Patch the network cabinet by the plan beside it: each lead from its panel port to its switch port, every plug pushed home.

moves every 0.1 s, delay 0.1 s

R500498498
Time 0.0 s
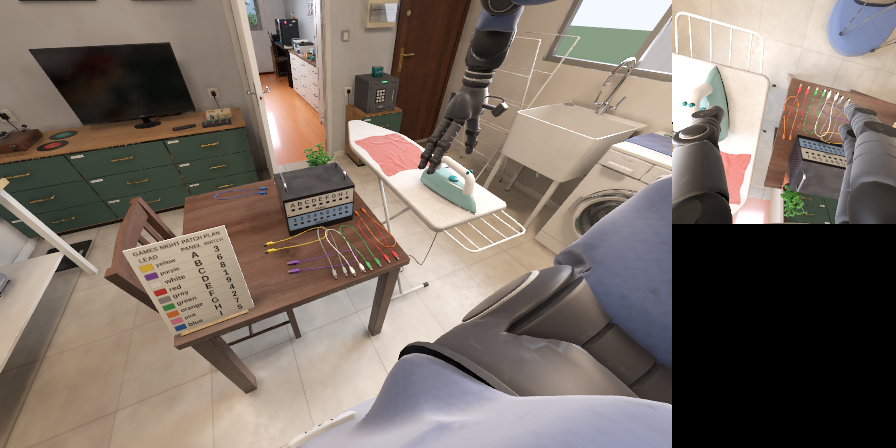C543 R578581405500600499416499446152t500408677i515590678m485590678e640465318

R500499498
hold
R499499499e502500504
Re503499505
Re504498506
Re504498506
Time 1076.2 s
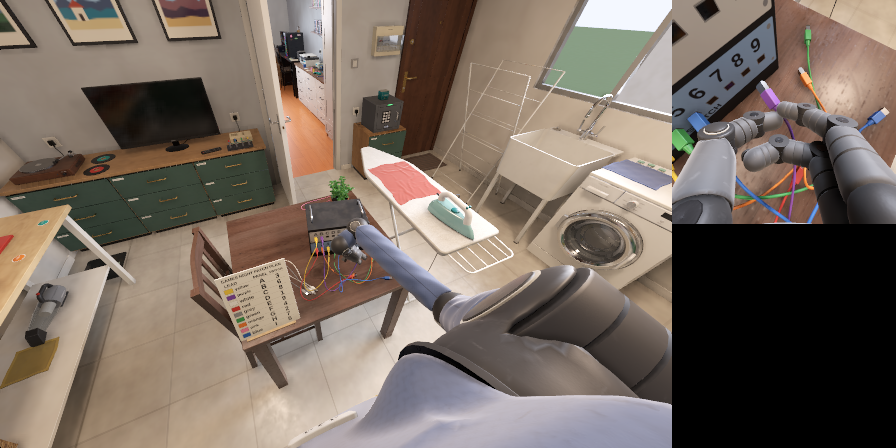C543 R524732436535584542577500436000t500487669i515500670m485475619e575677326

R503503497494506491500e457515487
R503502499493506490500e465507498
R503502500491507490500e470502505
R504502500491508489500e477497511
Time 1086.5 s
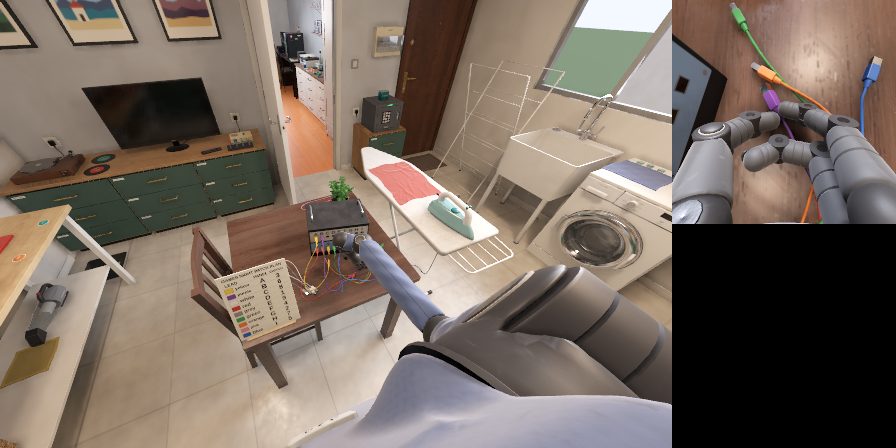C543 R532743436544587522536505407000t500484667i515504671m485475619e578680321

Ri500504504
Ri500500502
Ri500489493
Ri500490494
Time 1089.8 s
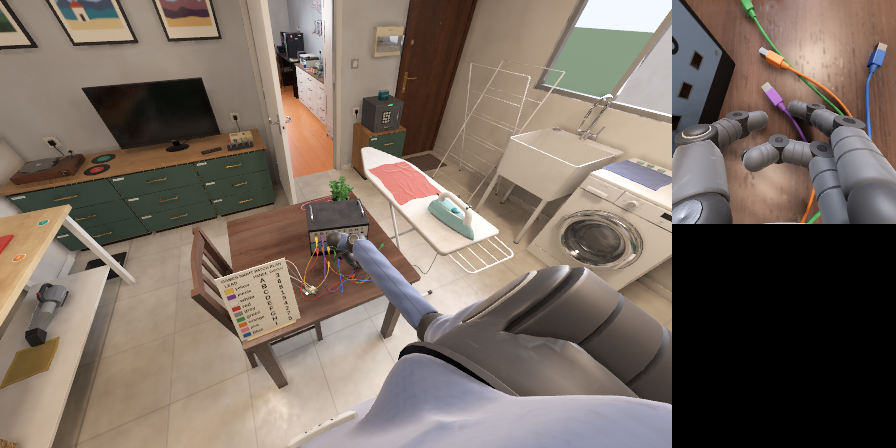C543 R526743436544587521536505407003t500469668i515515677m485475619e574680323

Rt500508499i500516504
R501502497t500508497i500514504
R501499497t500504497i500513504
R500495497t500497500i500510504
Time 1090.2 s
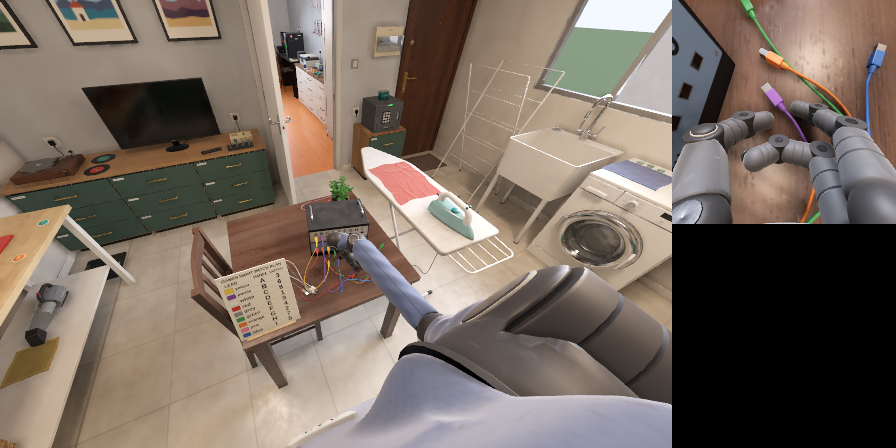C543 R526743436544587521536504407000t500477666i515520678m485475619e573680322

R500492498t500494502i500506503
R500491499501500499500t500493503i500496500
R500491501505498496500t500496502i500491498
R499493503510496492500i500491497
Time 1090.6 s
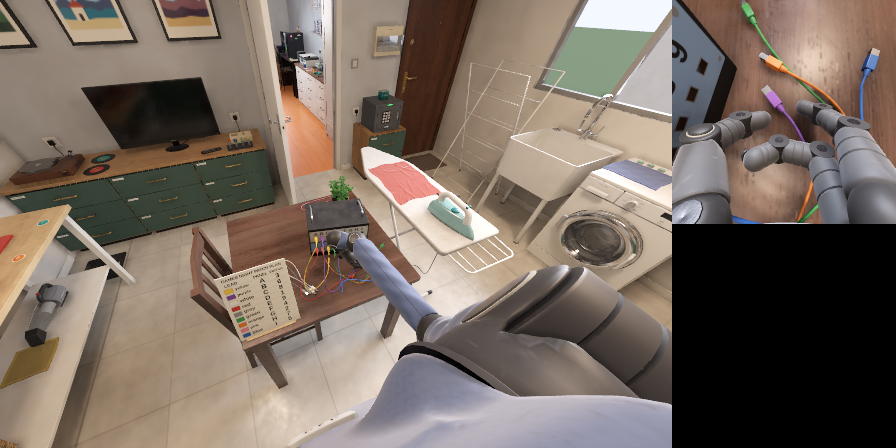C543 R526740436546585524537506407005t500471669i515522680m485475619e575679323

R500495505512495490500
R501496505512495490500
R501496504512495490500
R500495504512495491500
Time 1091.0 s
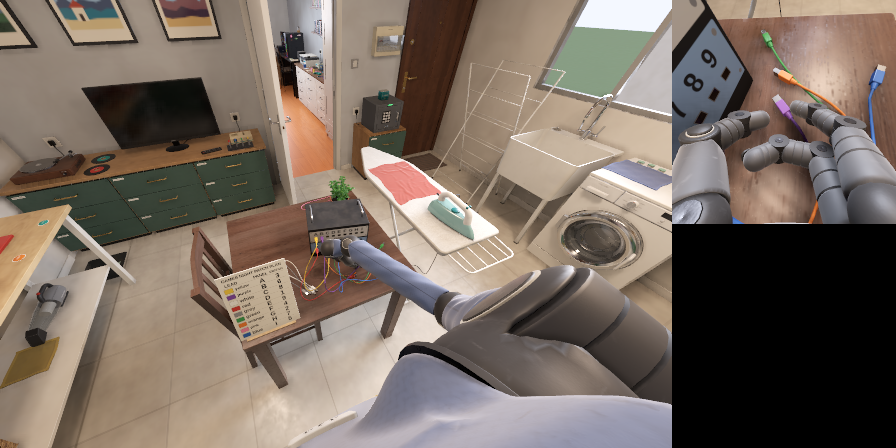C543 R526739438556571542545516412003t500470669i515517678m485475619e590666338

R500496504511495491500t500501500
R501496504511496491500
R501497502507497494500
hold
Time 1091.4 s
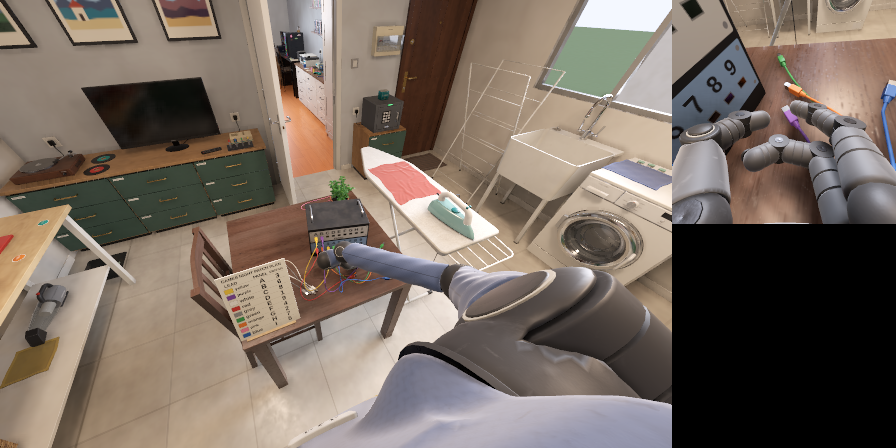C543 R527738440561557556553523418002t500471669i515517678m485475619e593654352

hold
R500498499
R501499499
R506504498
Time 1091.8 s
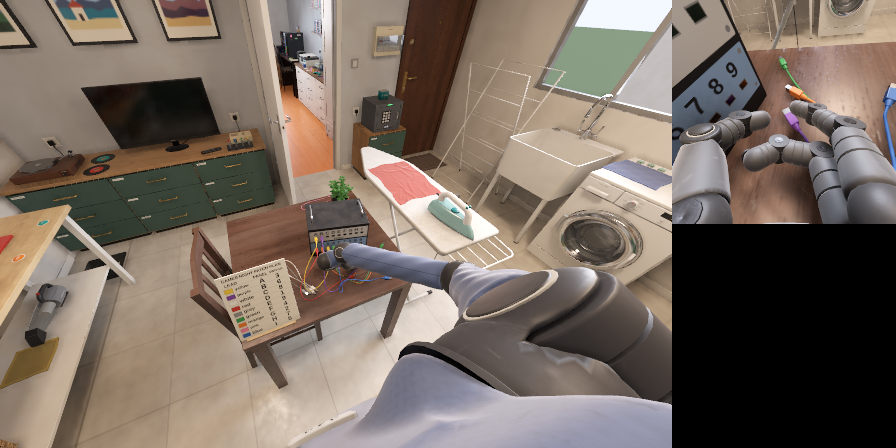C543 R527738441561557555553523418002t500471669i515517678m485475619e593654352

R511509498499500501500
R509509498
R503505499
R499502499
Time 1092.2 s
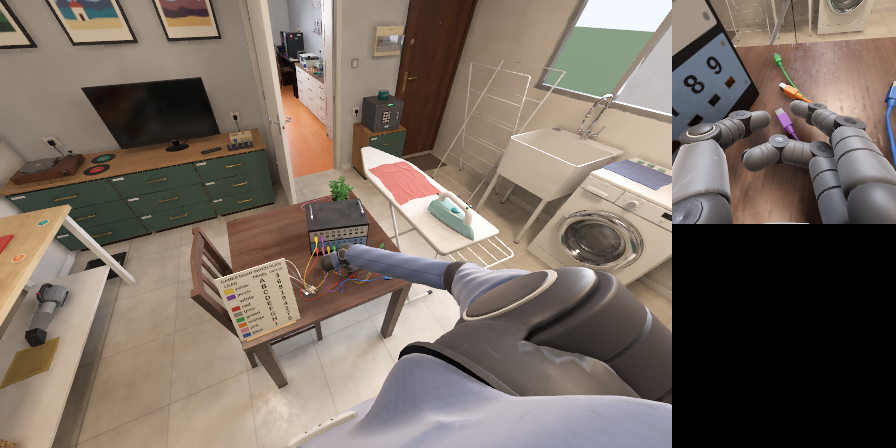C543 R530742440560558555553522418002t500471669i515517678m485475619e595653352

R499501499
R500501499
R500500499
hold
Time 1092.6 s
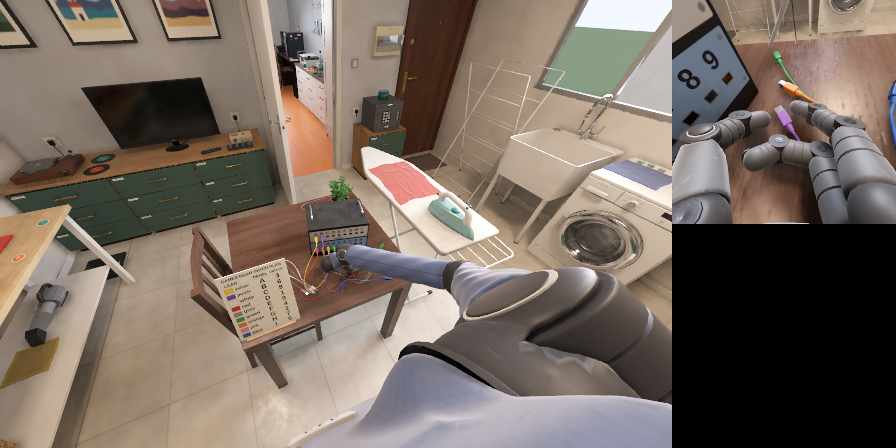C543 R530743440560558555553522418002t500471669i515517678m485475619e594653352

hold
hold
R499500498501501500500
R499502497502502499500
R499502498501502499500
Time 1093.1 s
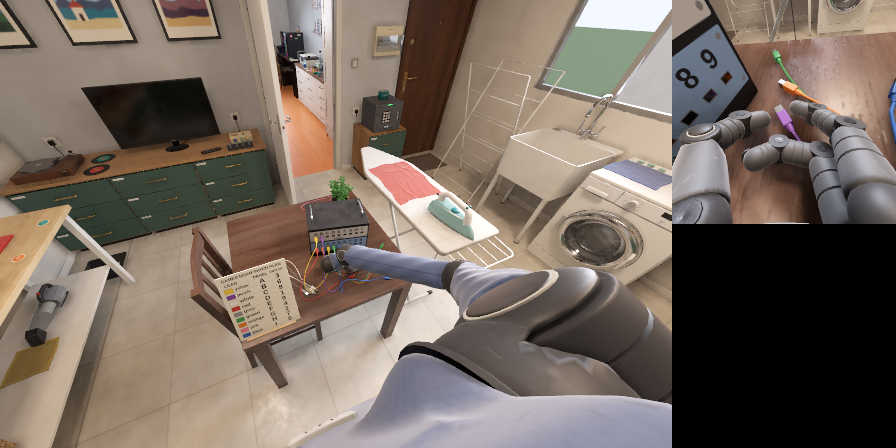C543 R530743440561557555552523418002t500471669i515517678m485475619e593653352

hold
hold
hold
R500499498
hold
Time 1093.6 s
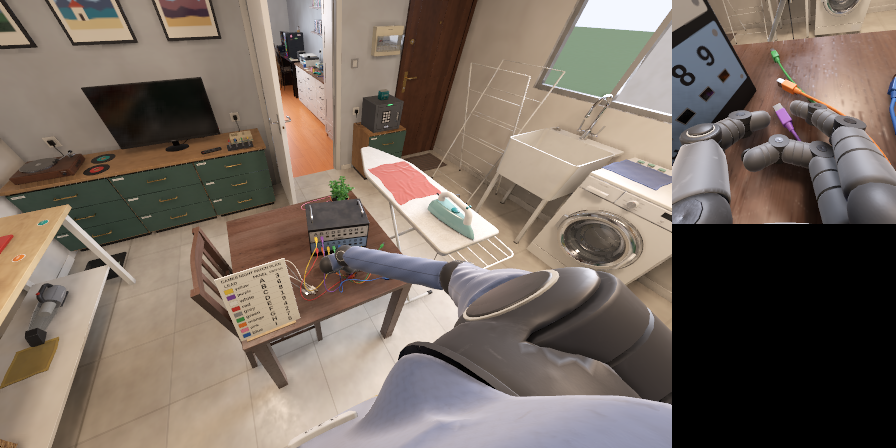C543 R530744440562557554551523417002t500471669i515517678m485475619e593654352

hold
hold
R499499499
R500500499
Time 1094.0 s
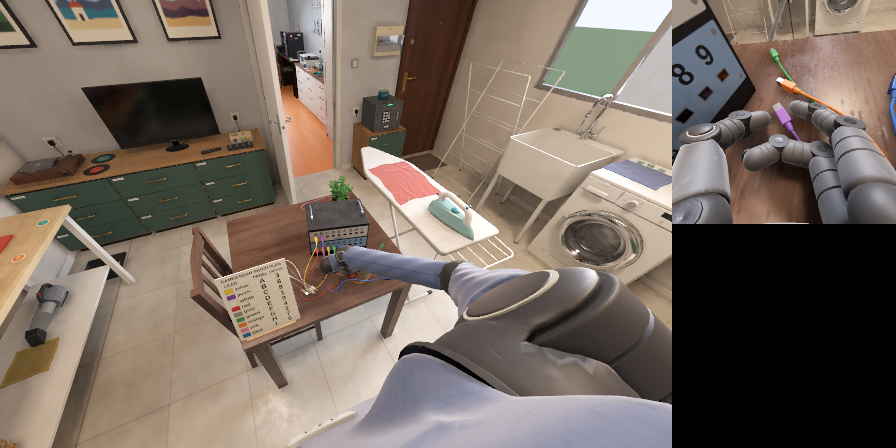C543 R530744440562557554551523417002t500471669i515517678m485475619e592654352

hold
hold
hold
hold
